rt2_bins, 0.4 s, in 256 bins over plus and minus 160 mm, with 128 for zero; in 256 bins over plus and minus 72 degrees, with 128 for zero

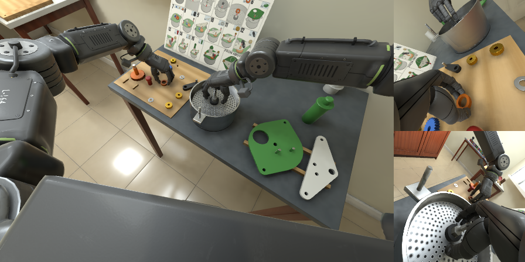R 487 15 79, 0 0 -100, 30 95 0, 45, tips 13 11 104, 20 68 105, 5 68 105, -8 34 55, -18 33 50. L 595 237 18, 0 0 -100, -9 100 0, 24, tips 13 -21 104, 19 -58 105, 5 -57 105, -8 -34 52, -18 -33 46. Base. Head 10 60. Camera 120 12 488, 49 9 -87, 17 -98 0

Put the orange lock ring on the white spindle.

0 117 106 181 126 129 126 74 128 122 128 128 134 128 128 134 128 128 128 128 128 128 128 128 128 128 128 128 128 226 128 128 128 129 127 127 128 128 128 128 128 127 128 127 126 128 128 128 128 128
